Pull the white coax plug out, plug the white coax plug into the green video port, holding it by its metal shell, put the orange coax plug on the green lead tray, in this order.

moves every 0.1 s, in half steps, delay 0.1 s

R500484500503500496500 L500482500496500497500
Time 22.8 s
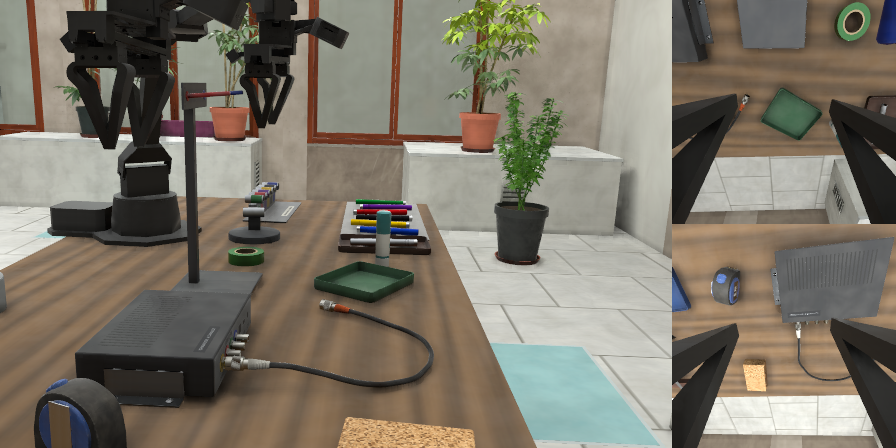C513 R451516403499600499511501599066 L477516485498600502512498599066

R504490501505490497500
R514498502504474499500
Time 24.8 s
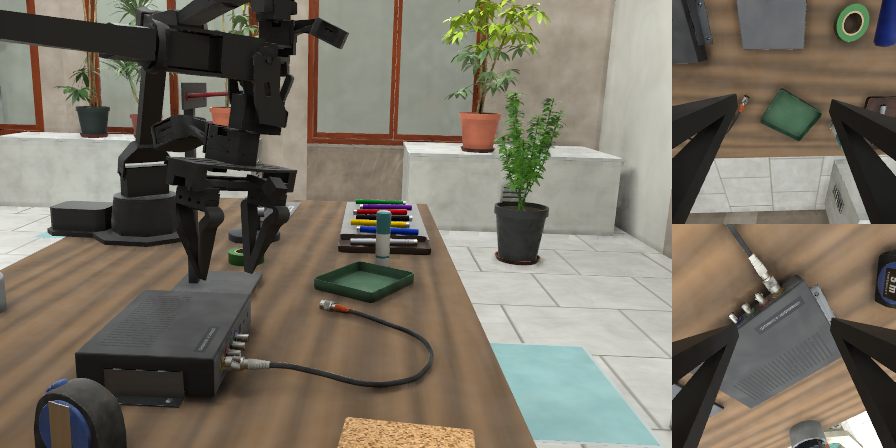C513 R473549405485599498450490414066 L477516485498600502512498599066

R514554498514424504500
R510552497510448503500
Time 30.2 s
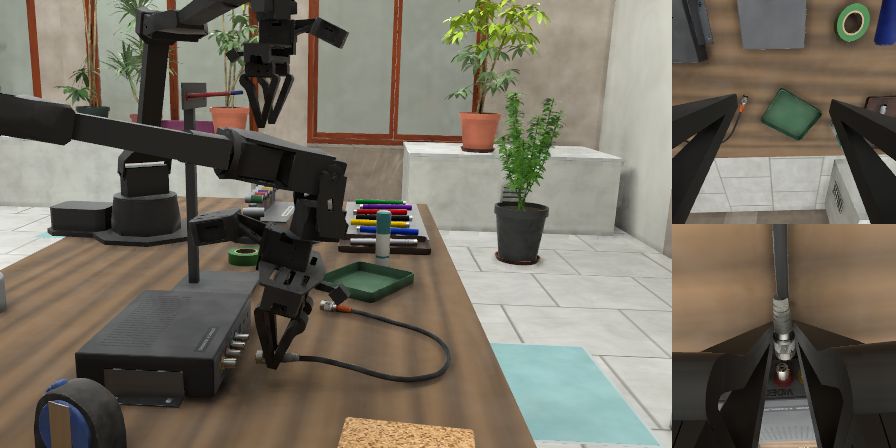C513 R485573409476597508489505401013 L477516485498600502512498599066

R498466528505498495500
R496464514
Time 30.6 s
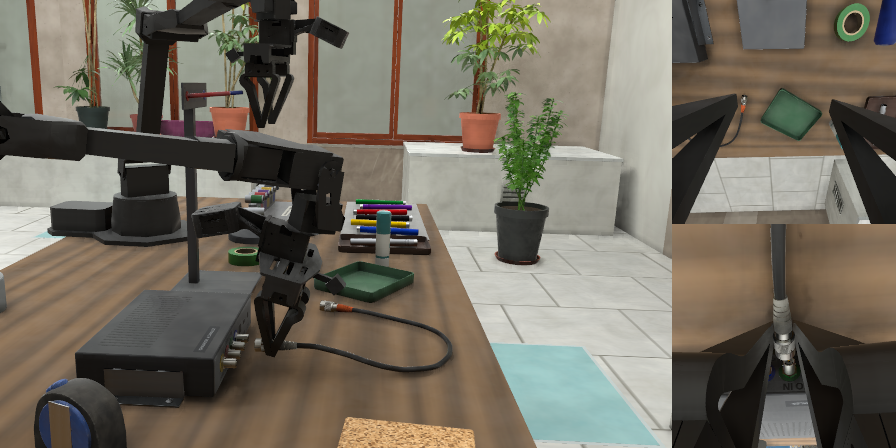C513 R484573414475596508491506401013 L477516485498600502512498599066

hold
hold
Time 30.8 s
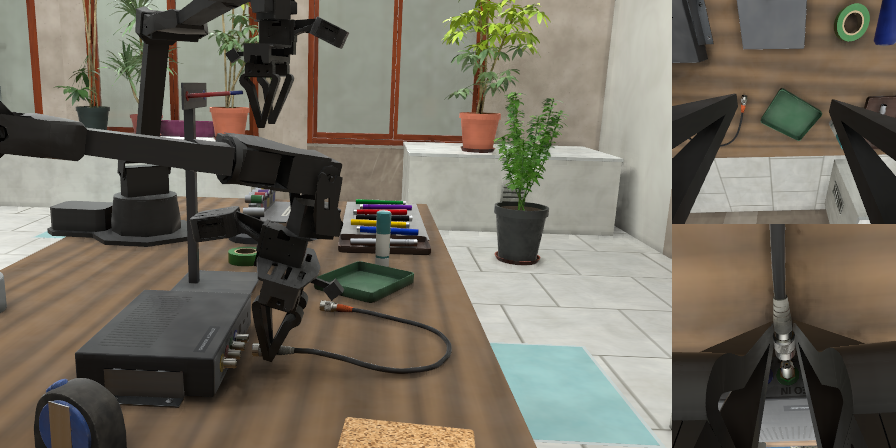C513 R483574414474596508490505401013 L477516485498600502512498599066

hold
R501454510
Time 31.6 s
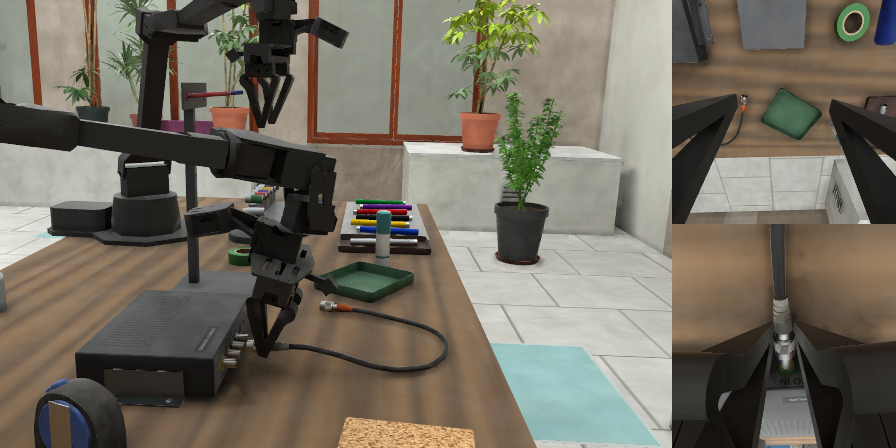C513 R481573414474596507490505401013 L477516485498600502512498599066

R480460523507498495500
R482460526
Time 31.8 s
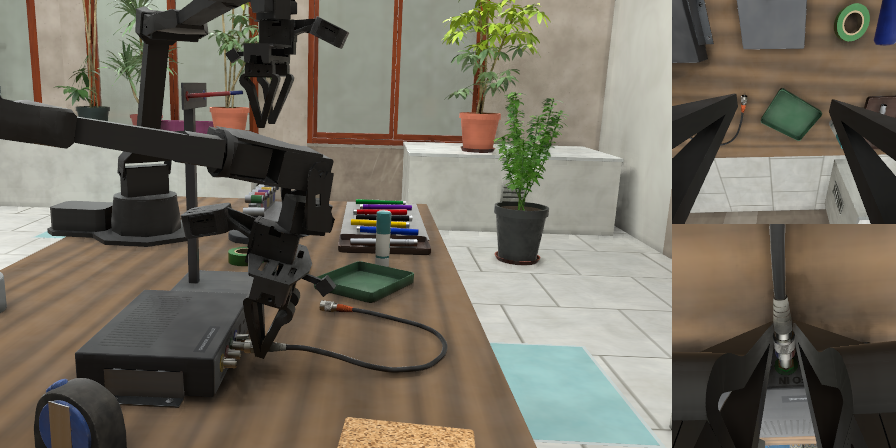C513 R481573414474596507490505401013 L477516485498600502512498599066

hold
hold
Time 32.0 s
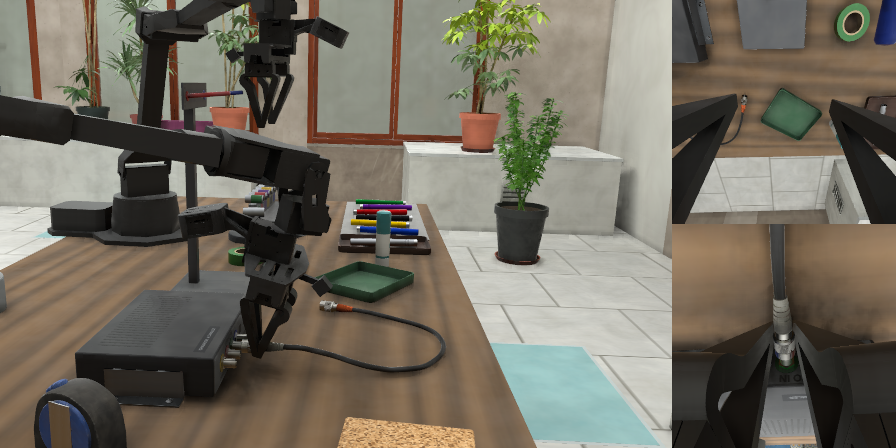C513 R480573414474596508490505401013 L477516485498600502512498599066

R488460525
hold
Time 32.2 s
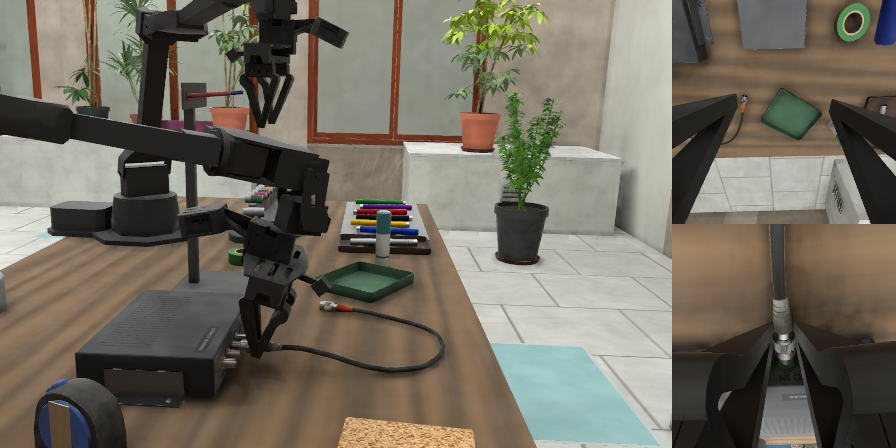C513 R480573414474596508490505401013 L477516485498600502512498599066

R488460525507496495500
hold
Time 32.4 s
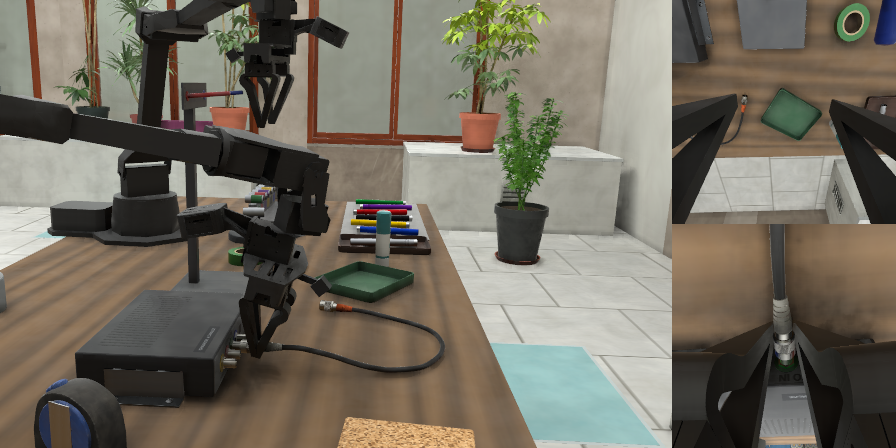C513 R480573414474596508490505401013 L477516485498600502512498599066

R477462531507494497500
R464464537506492499500
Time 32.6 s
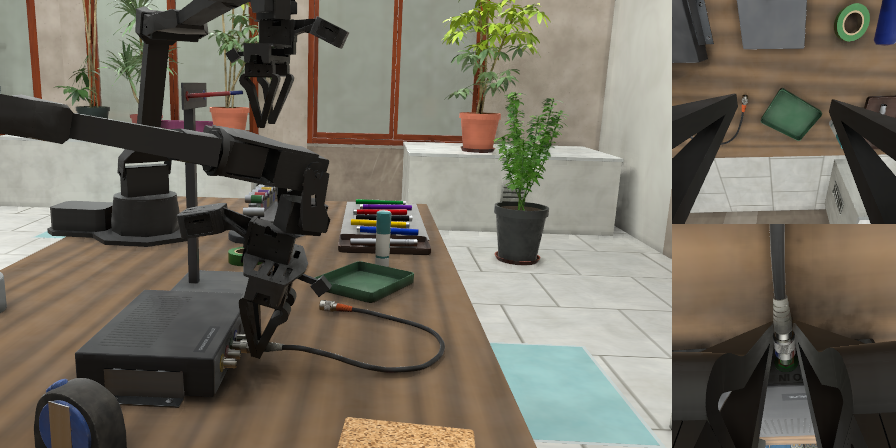C513 R480573414474596508490505401013 L477516485498600502512498599066

R453466546506490501500
R442468552506488501500
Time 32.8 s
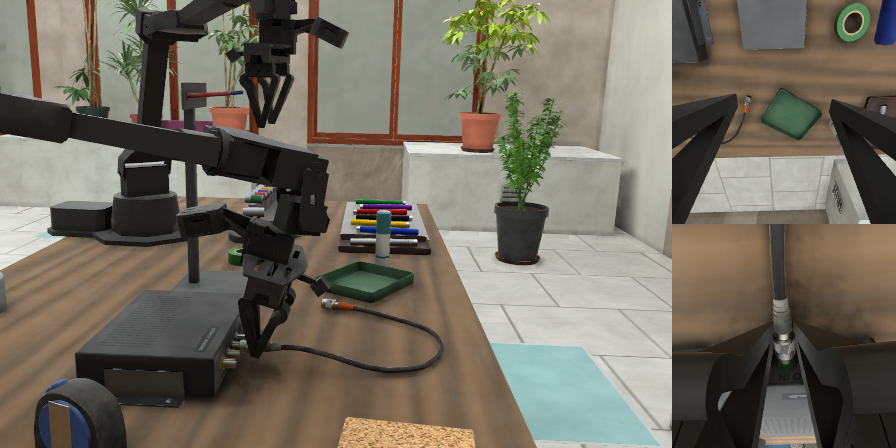C513 R479573414474596508490505401013 L477516485498600502512498599066

R433468559508486503500
R426466564507484505500
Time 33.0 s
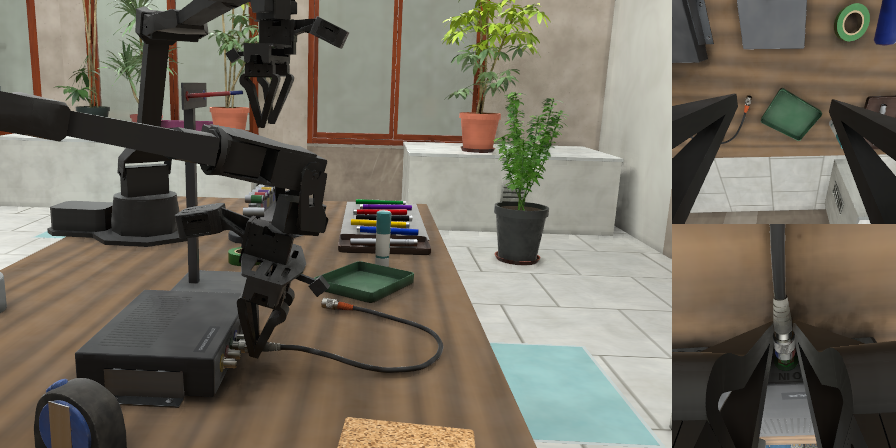C513 R479573414474596508490505401013 L477516485498600502512498599066

R424466566
R424464566
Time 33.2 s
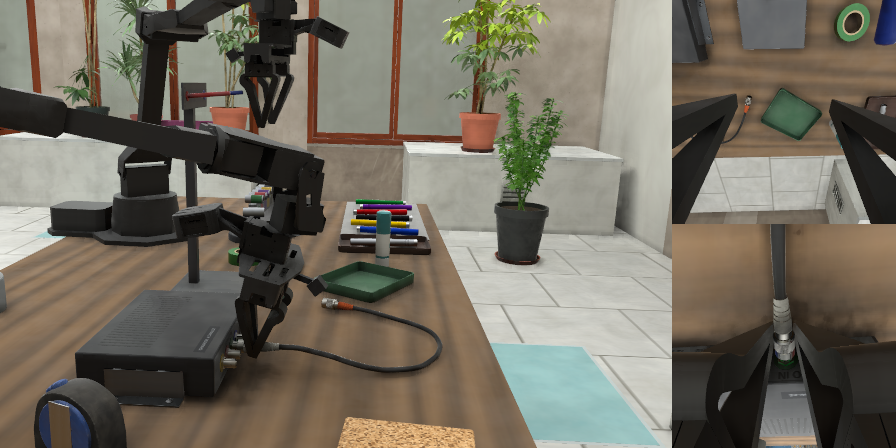C513 R479573414475596508490506401013 L477516485498600502512498599066

R426462566
R430460567
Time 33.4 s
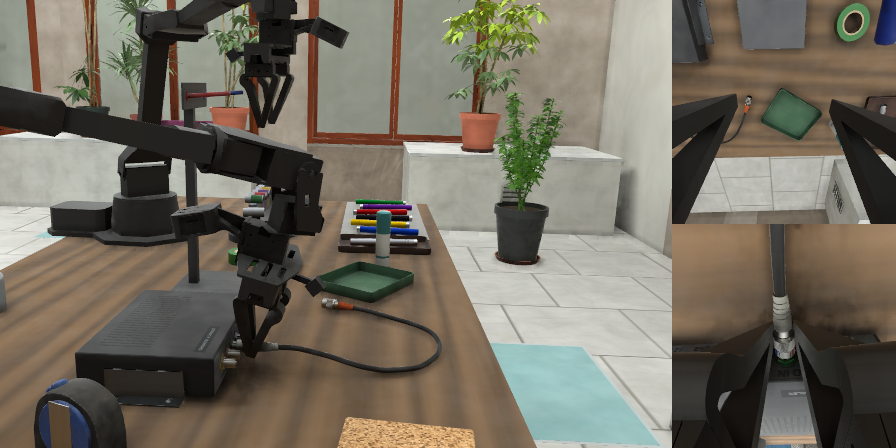C513 R478573414474596508490506401013 L477516485498600502512498599066

R443460560508486503500
R456462550506488501500
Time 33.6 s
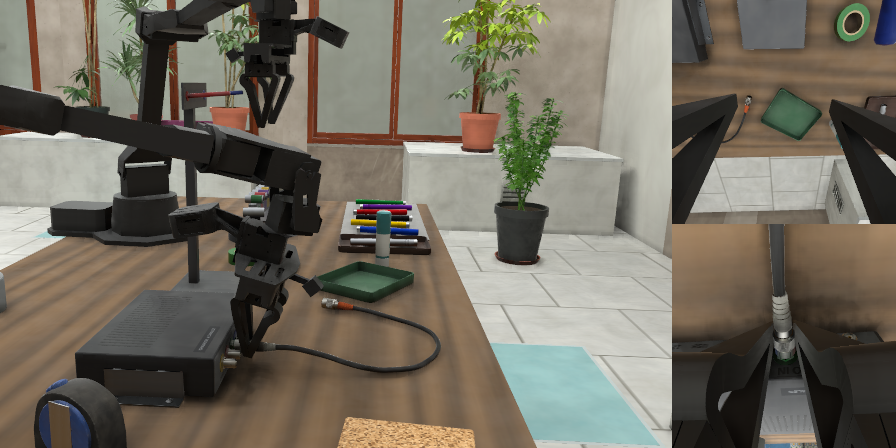C513 R477573415474596508490505401013 L477516485498600502512498599066

R488464525507494495500
R525464497505502491500
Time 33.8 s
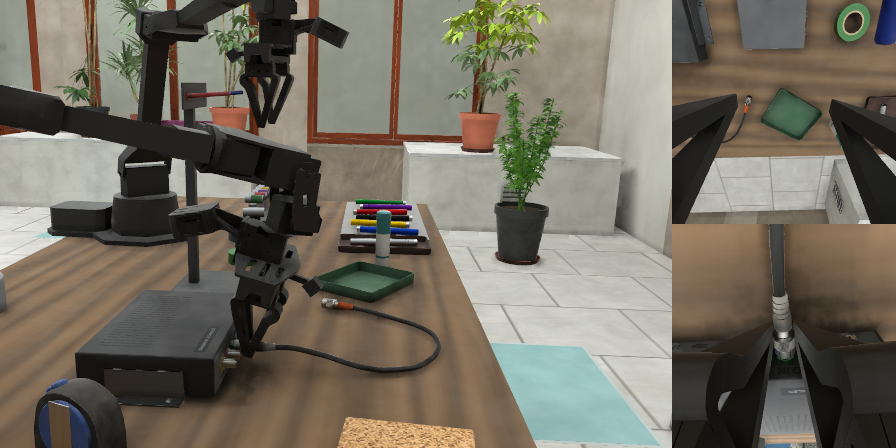C513 R477573415474596508490505401013 L477516485498600502512498599066

R536464489504504488500
hold
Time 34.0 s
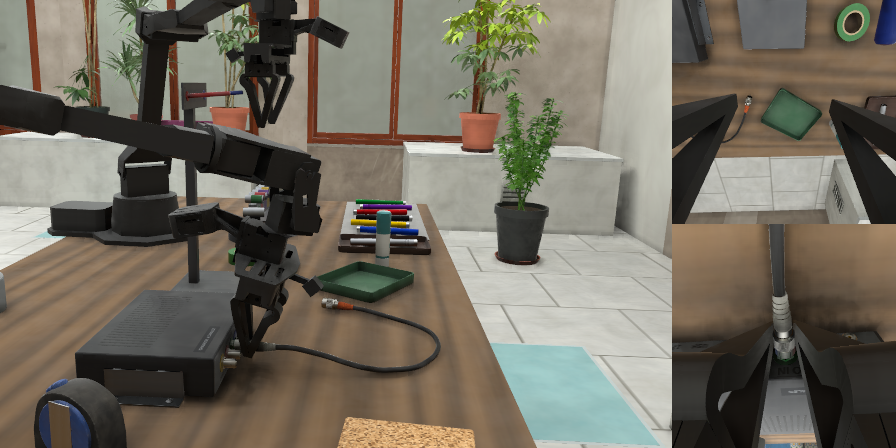C513 R477573414474596508490505401013 L477516485498600502512498599066

R529466494505502491500
R520466501505500491500 L500484500
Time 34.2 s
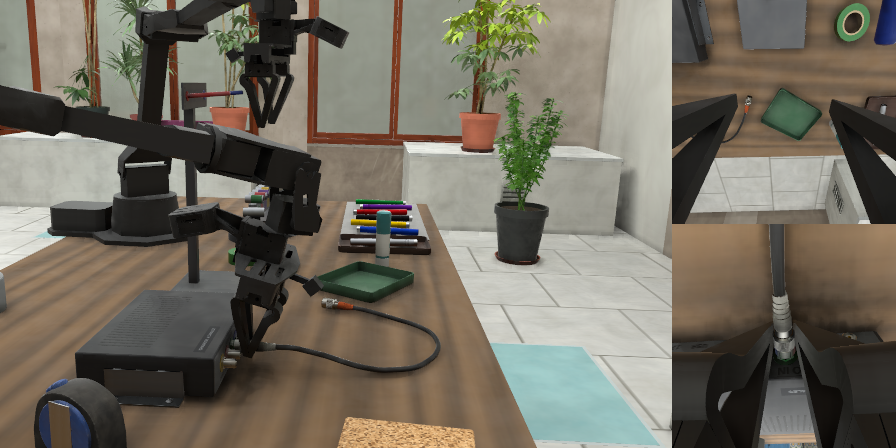C513 R477573414474596507490505401013 L477516485498600502512498599066

R518466503
hold
hold
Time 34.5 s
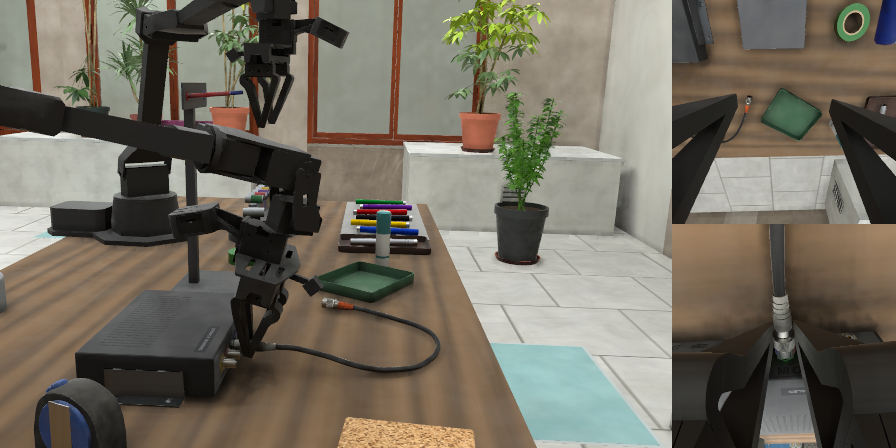C513 R477573414474596507490505401013 L477516485498600502512498599066

R514466504505500493510 L515496492494504497468
R511464506505500493504 L531512480490508499500
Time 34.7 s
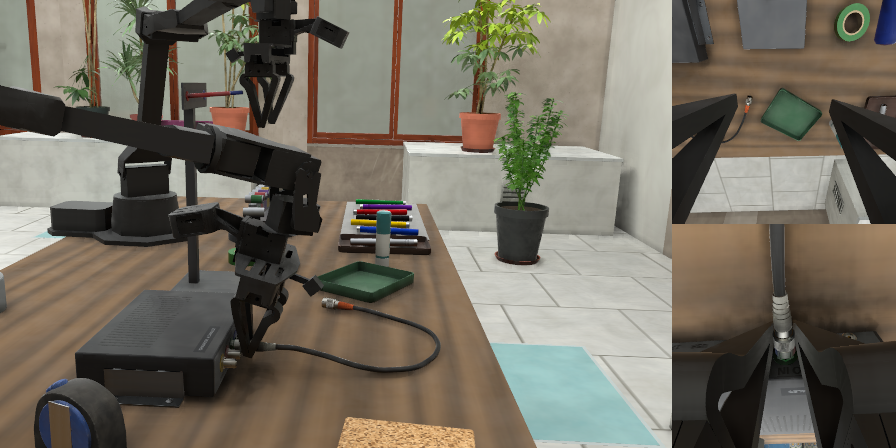C513 R477573414474596507490505401013 L477516485498600502512498599066

R513454508 L554540461486514500500
R513444510507502491500 L576562448482518501500
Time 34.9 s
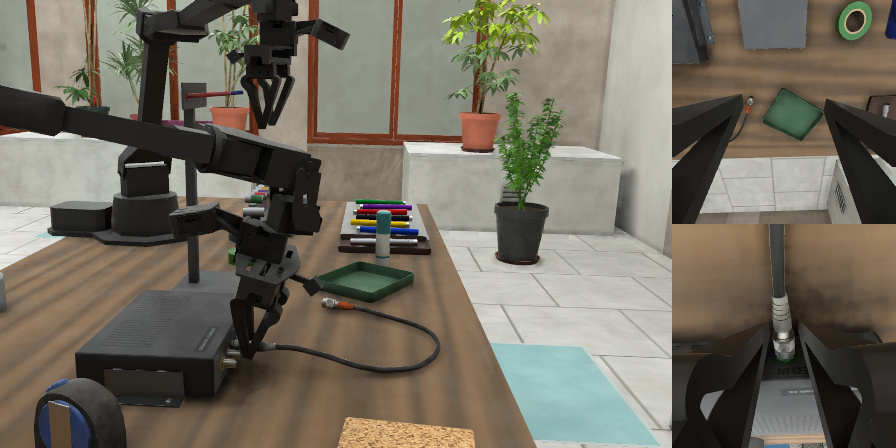C513 R477573414474596507490505401017 L478517484498600501514499599054

R513432510 L585578440480522501500
R511422510 L590586436478524501500
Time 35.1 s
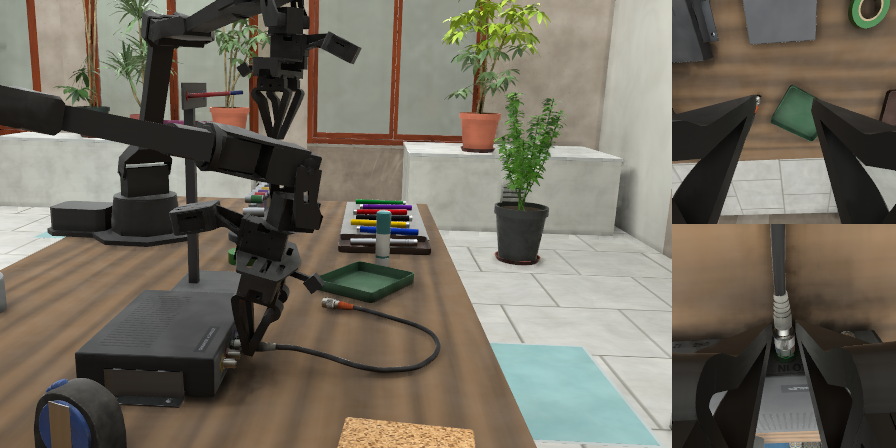C513 R478572414474596507491505401017 L482522480496600498519503598036

R511398510 L586592438476524499500
R507376507507500491500 L581596441476524499500
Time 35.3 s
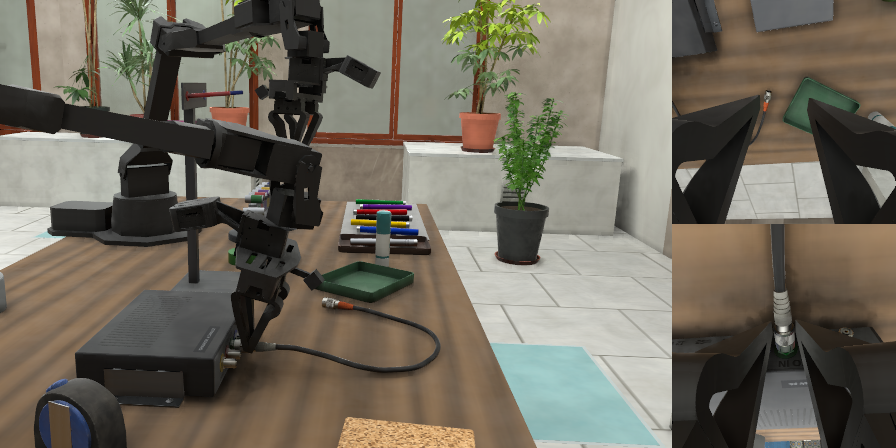C513 R478571414474596507490505401017 L489530475494600494525507596034

R490352488 L570608449476522499500
R470336467505502493500 L556616460478522501500
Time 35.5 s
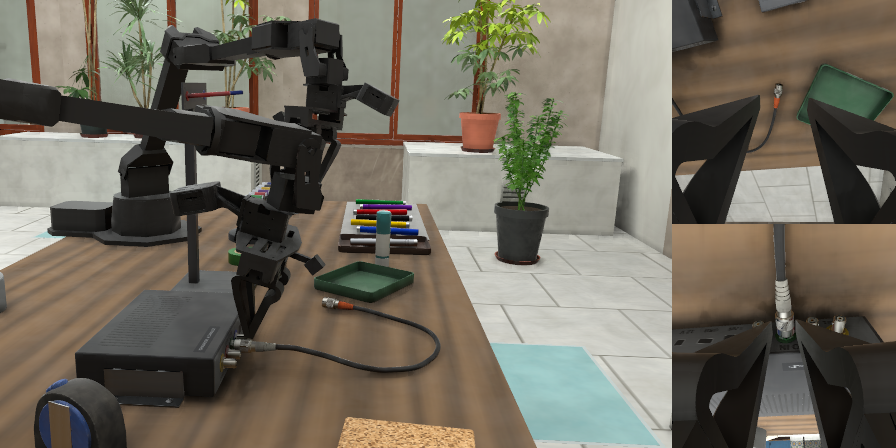C513 R478566415474596507490505401017 L494540471493599489532513594034

R454346453505502493500 L545614468482518499500
R445376446505502495500 L533608479486514500500
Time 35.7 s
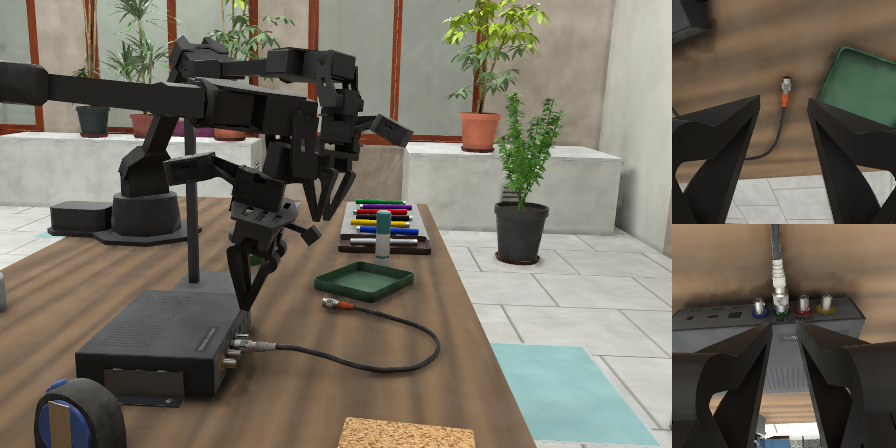C513 R476556413475596508491505401017 L499549467491598484538518591034

R453414451 L522586487
R465440463 L513556492492504499500
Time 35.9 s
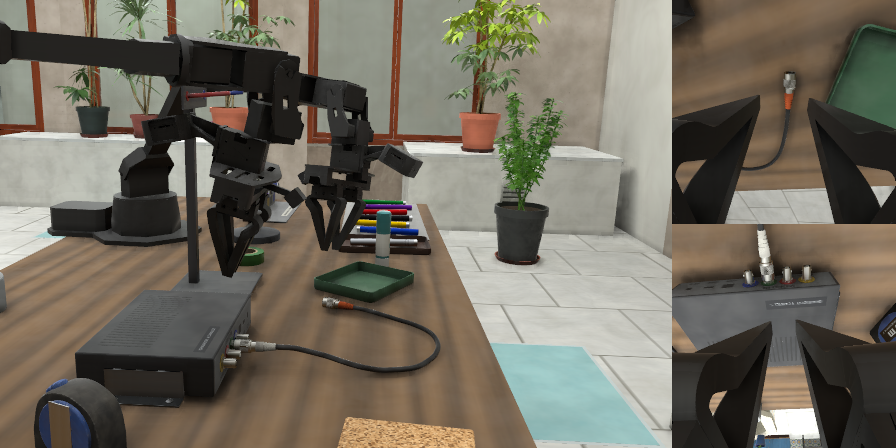C513 R472547410475597508490506401017 L502559465490598481542521588034

R481456477 L508526497
hold
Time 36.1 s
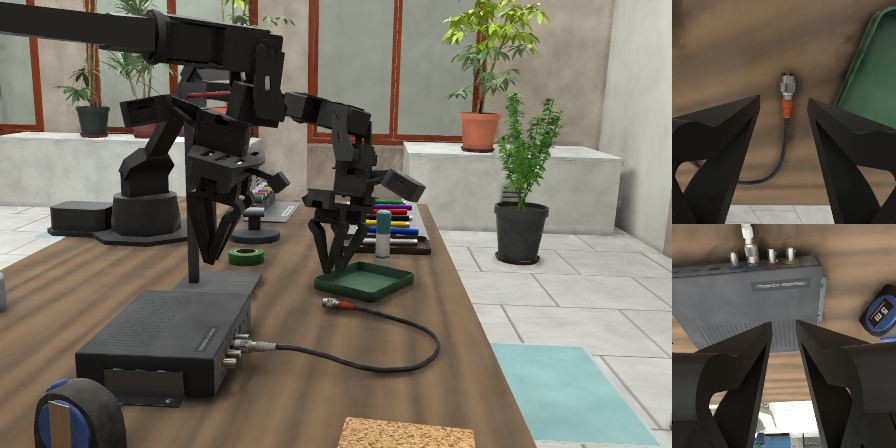C513 R468544406475596508490505401017 L502566464489597480544523587034

R497468493
hold
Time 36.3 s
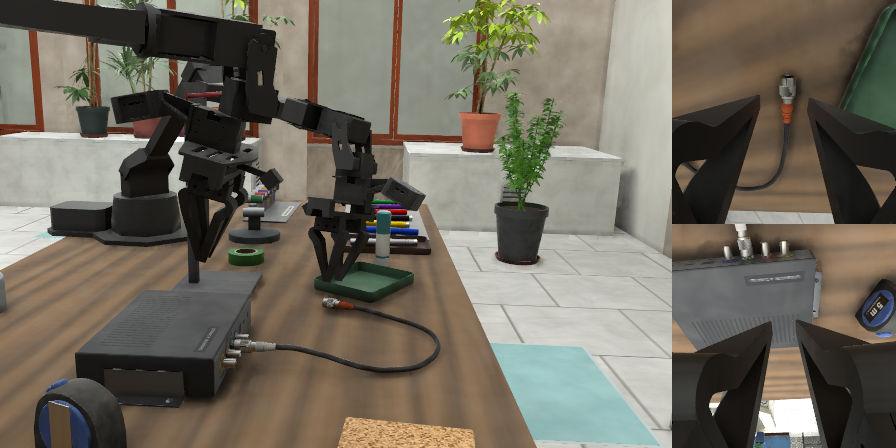C513 R467543405474596508490505401017 L502568464489597479544523587034

L508488501498500498493
L509488493497498495500
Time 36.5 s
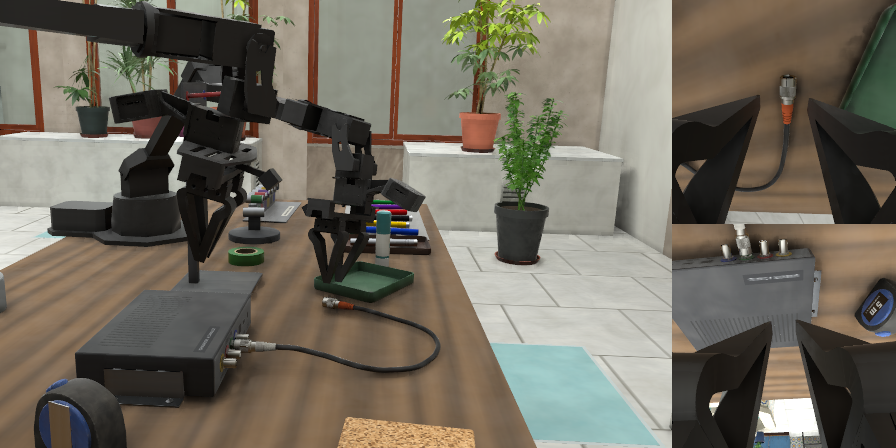C513 R467543405474596508490505401017 L502568464489597479544523587034

L510490485
L510504483499494496500
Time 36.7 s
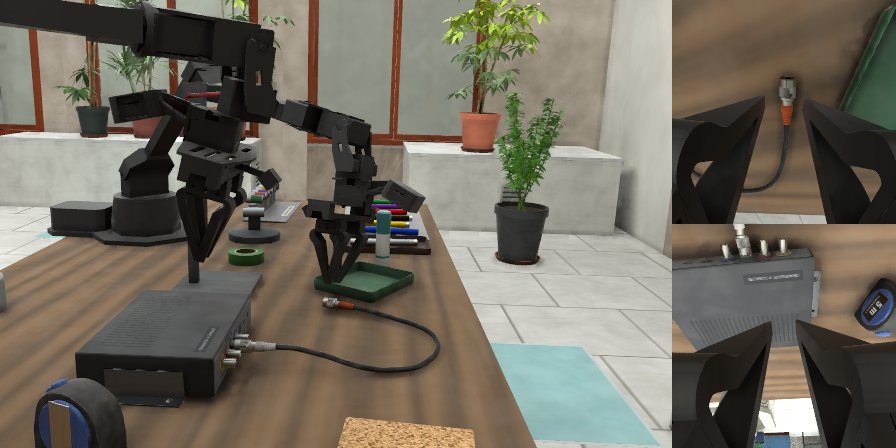C513 R467543405474596508490505401017 L502569464489597480544523587027

L508520485499492496500
L504530486499494496500
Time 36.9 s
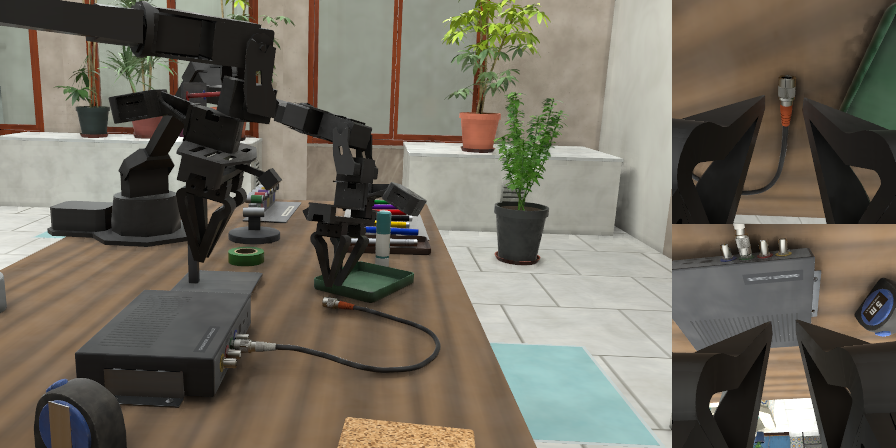C513 R467543405474596508490505401017 L503570463489597480543523587027

L502528486
L497524490
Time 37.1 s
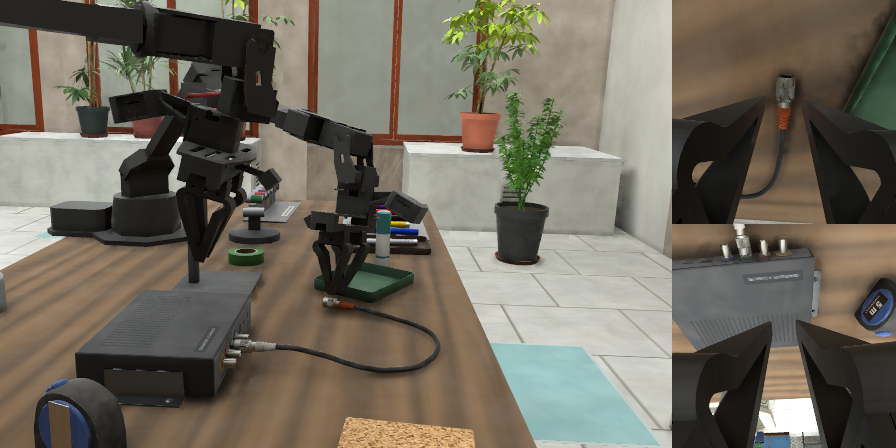C513 R467543405474596508490505401017 L504573463490597480541522588027

L497514492
L497504492
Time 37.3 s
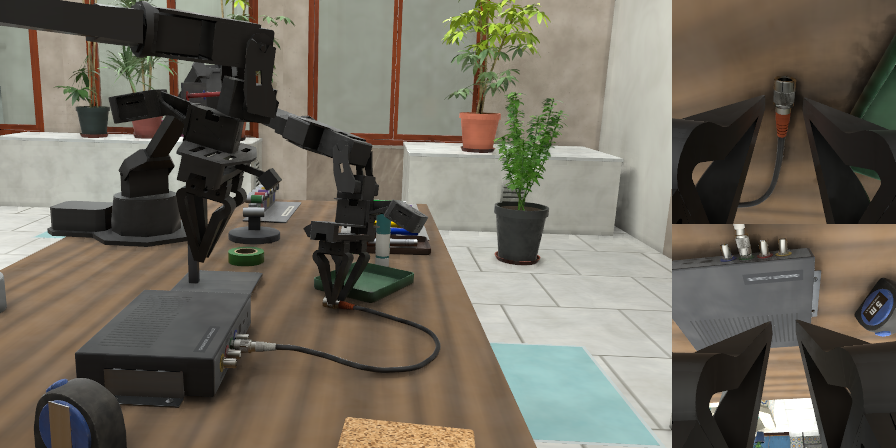C513 R467543405474596508490505401017 L504576463491597480541522589027

hold
hold
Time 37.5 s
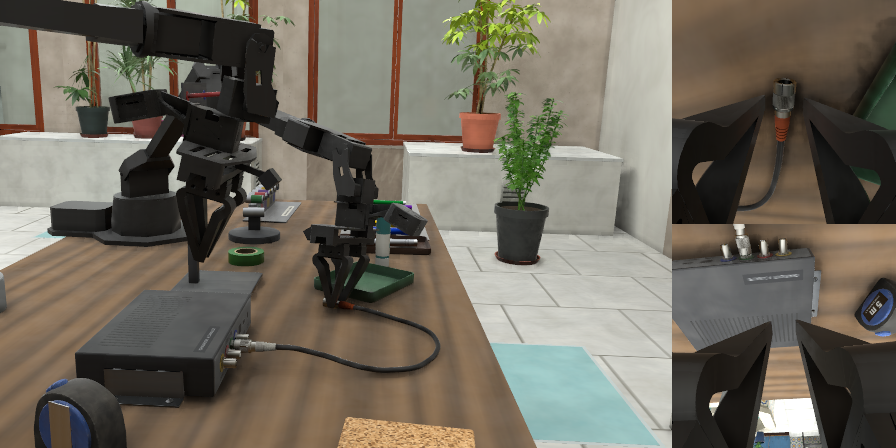C513 R467543405474596508490505401017 L504577463491597480541522589027

hold
L497502492
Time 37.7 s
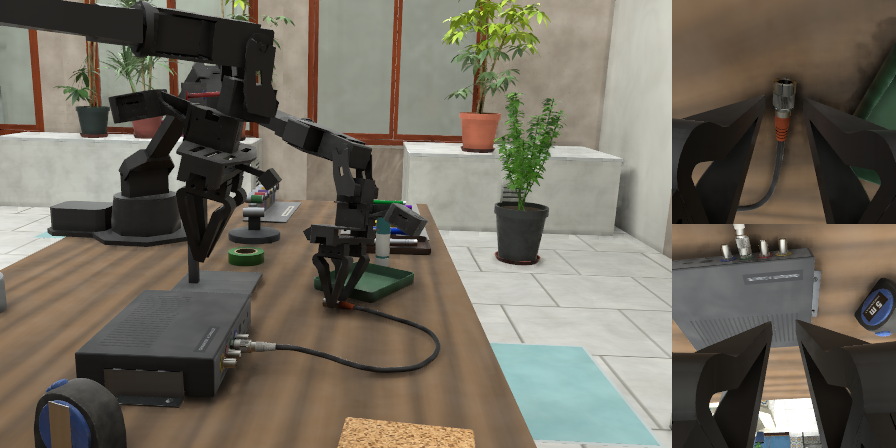C513 R467543405474596508490505401017 L504577463491597480541522589027

L495506489
hold
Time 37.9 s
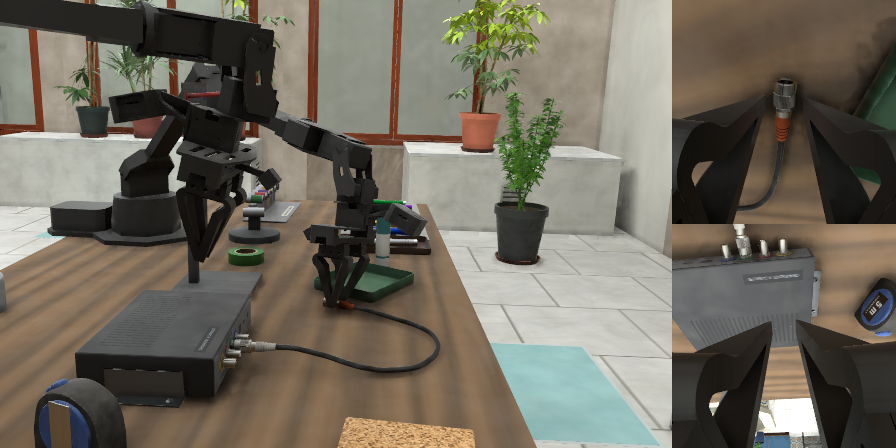C513 R467543405474596508490505401017 L504577463491597480541522589027

hold
hold
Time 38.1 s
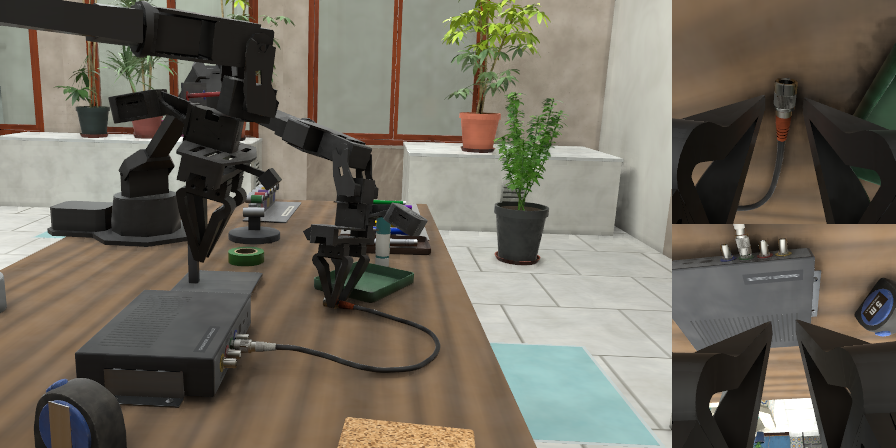C513 R467543405474596508490505401017 L504577463491597480541522589027

hold
L497502492498502498473
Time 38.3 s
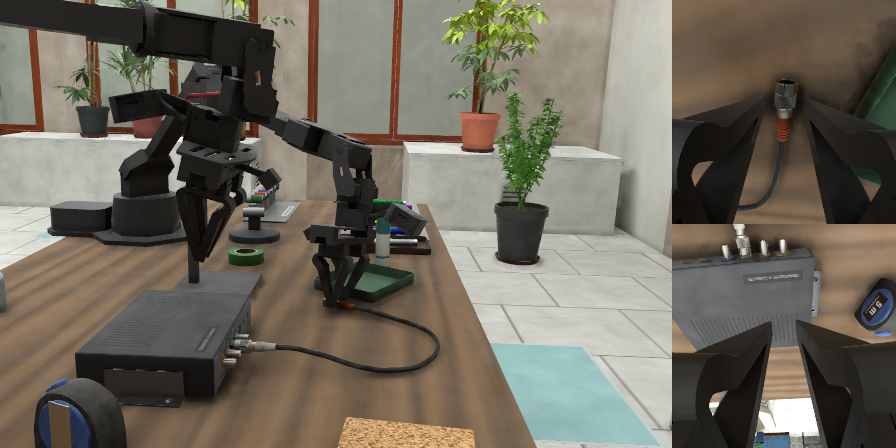C513 R467543405474596508490505401017 L504577463491597480541522589027

L497494492
L502468488495500495500
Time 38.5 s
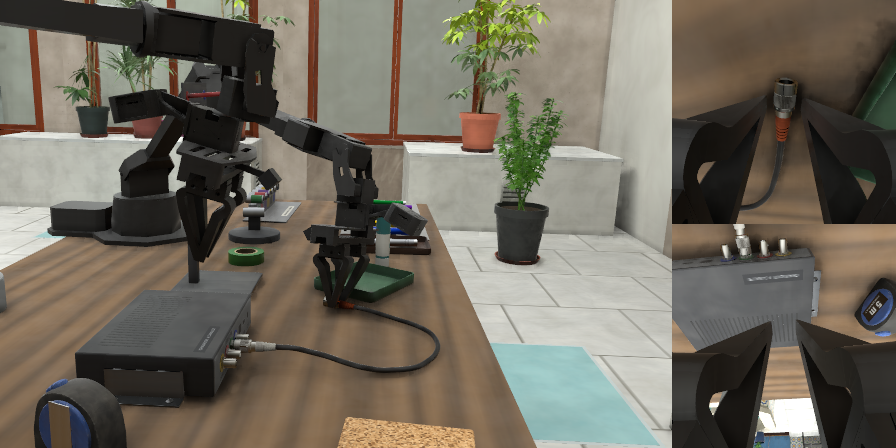C513 R467543405474596508490505401017 L504577463491598480540522589020

L505440482493500491500
L503418492494506487500
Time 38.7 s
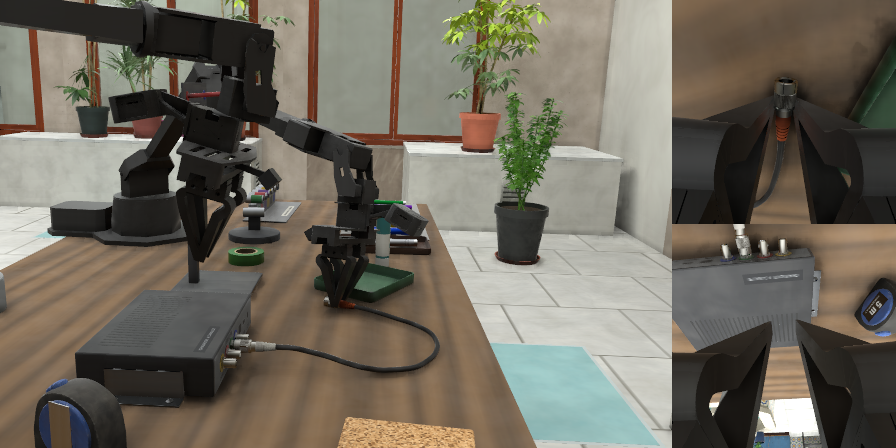C513 R467543405474596508490505401017 L504577463491598480540522589013

R502470498 L501400504494514483500
L506392527496522475500
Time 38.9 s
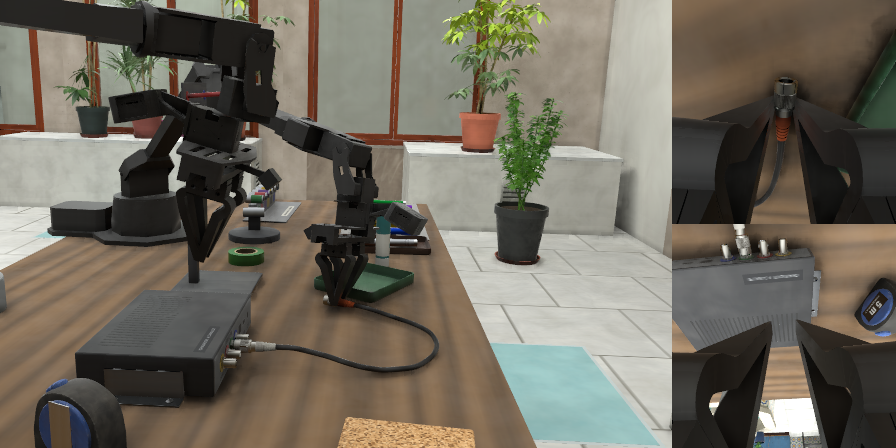C513 R467543405474596508490505401017 L504575463492598481541521589013

L511404552498526469500
L512428570499528464500
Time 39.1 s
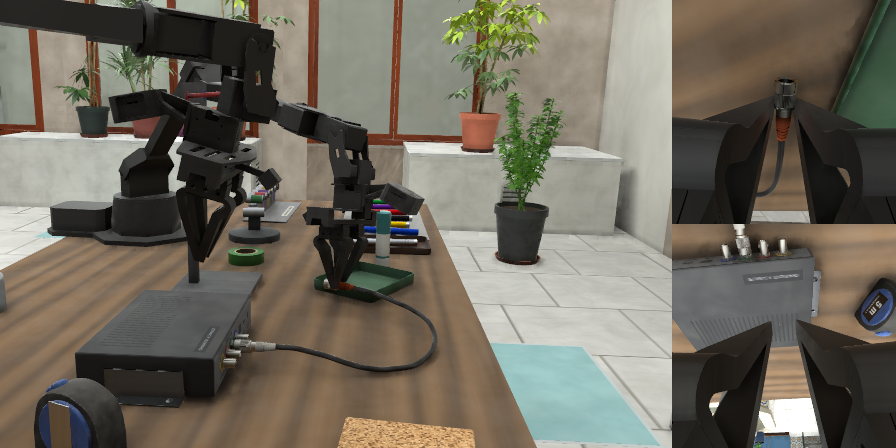C513 R467543405474596508490505401017 L504570465495598481548519586013

L516448583501526462500
L516470585501526464500
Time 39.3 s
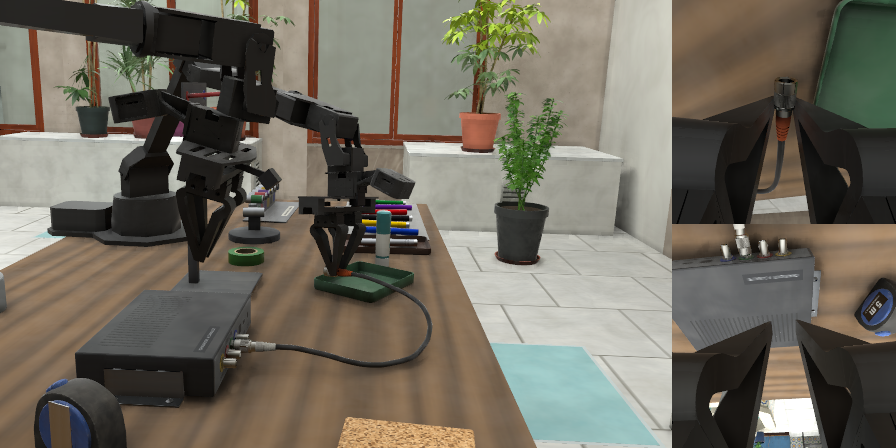C513 R467543405474596508490505401017 L504567470501598482557514581013

L513492577503524466500
L510520560503518476500
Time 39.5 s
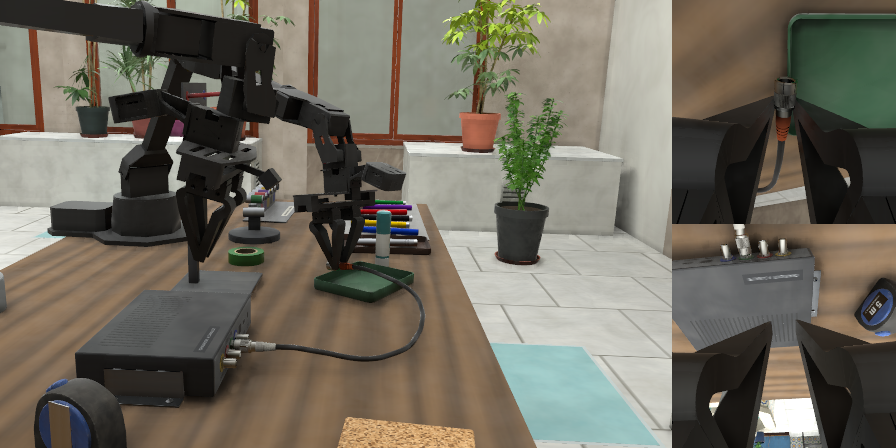C513 R467543405474596508490505401017 L504567477508598484563508577013

L506540541502512484500
L504538525501506492500
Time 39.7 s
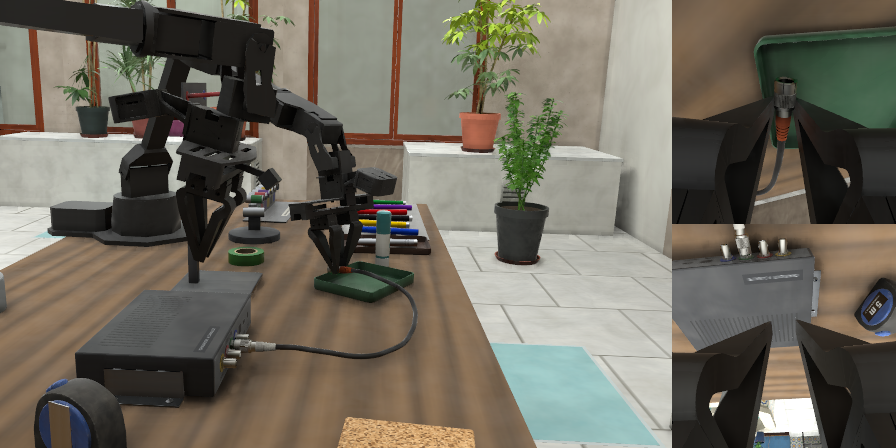C513 R467543405474596508490505401017 L504571482512598485568503574013

L504524515
L505512509
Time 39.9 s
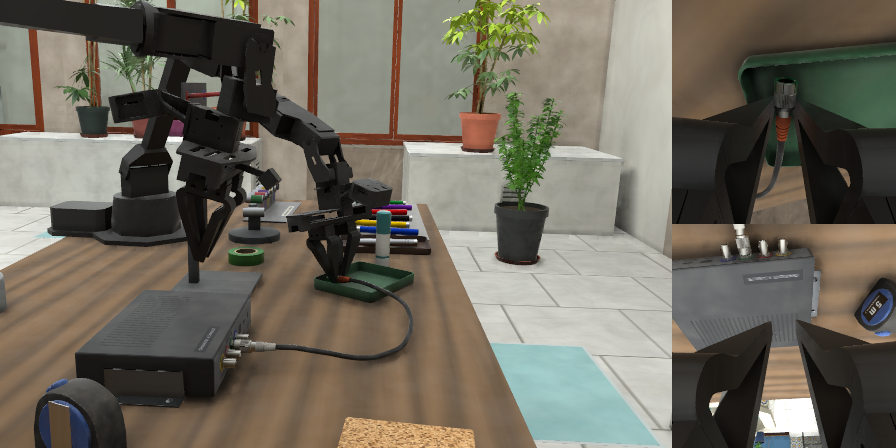C513 R467543405474596508490505401017 L504575484514598485569501573013

hold
hold
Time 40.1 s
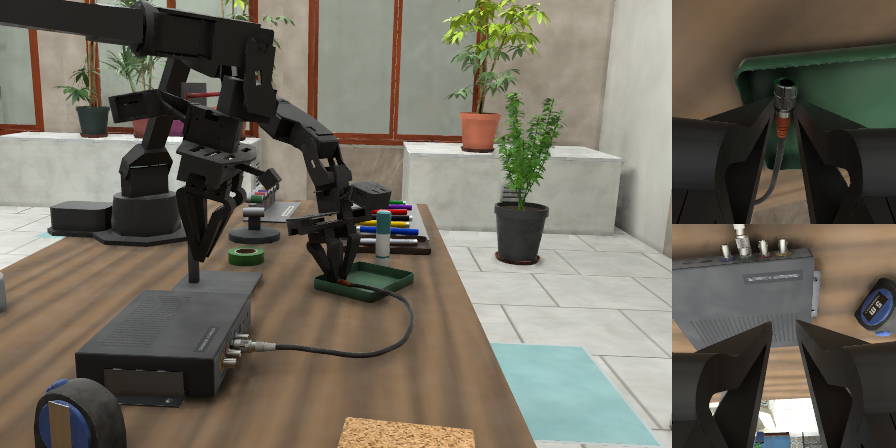C513 R467543405474596508490505401017 L505576484515598485569501572013

hold
hold
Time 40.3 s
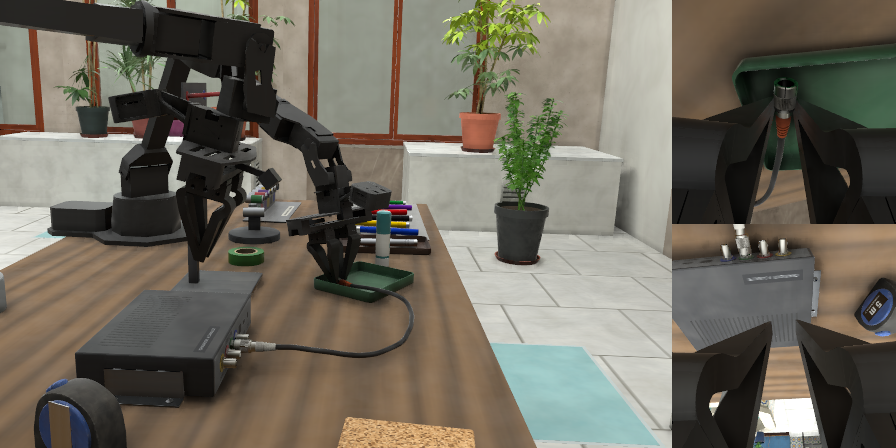C513 R467543405474596508490505401017 L505576484515598485569501572013

L503500505498500500510
L504494501496500499508
